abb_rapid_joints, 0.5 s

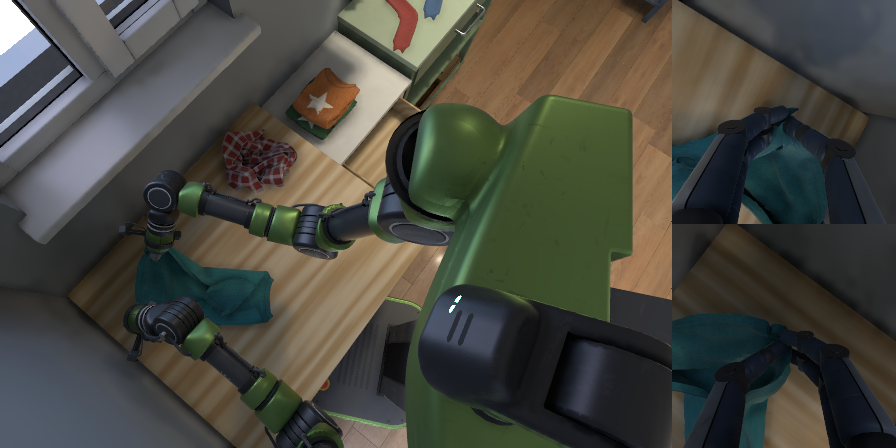R joints 2 19 82 45 -90 66, 658 -150 868, 43 11 -89, 28 -96 2, 0, tips 0 -5 145, 12 4 147, -12 4 147. L joints -28 10 93 -37 -56 -153, 605 57 872, 29 23 -93, 96 -9 28, 0, tips 0 6 145, 12 -4 146, -12 -5 147. Torso joints 646. Base. Camera 180 4 1918, 3 -28 -96, -98 -20 3
T_ROB_R: MoveAbsJ [2.4,18.6,82.0,45.0,-90.4,65.8], vmax, fine, tool0;
T_ROB_R: g_MoveTo 0.0;
T_ROB_R: Set_thumb [0.0,-5.4,145.3];
T_ROB_R: Set_index [11.5,4.4,146.9];
T_ROB_R: Set_middle [-11.5,4.4,147.2];
T_ROB_L: MoveAbsJ [-28.0,9.6,93.0,-36.5,-56.4,-153.1], vmax, fine, tool0;
T_ROB_L: g_MoveTo 0.0;
T_ROB_L: Set_thumb [0.0,6.4,144.5];
T_ROB_L: Set_index [11.5,-4.2,146.3];
T_ROB_L: Set_middle [-11.5,-5.0,146.5];
Set_torso [645.5];
Set_base [0.0,0.0,0.0];

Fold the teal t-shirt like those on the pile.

T_ROB_R: MoveAbsJ [2.7,19.1,79.6,45.3,-87.4,64.8], vmax, fine, tool0;
T_ROB_R: Set_thumb [0.0,20.9,129.1];
T_ROB_R: Set_index [11.5,-16.8,135.5];
T_ROB_R: Set_middle [-11.5,-17.2,135.3];
T_ROB_L: MoveAbsJ [-28.2,11.1,89.2,-38.7,-54.2,-151.9], vmax, fine, tool0;
T_ROB_L: Set_thumb [0.0,-18.8,129.3];
T_ROB_L: Set_index [11.5,15.5,135.7];
T_ROB_L: Set_middle [-11.5,15.5,135.1];
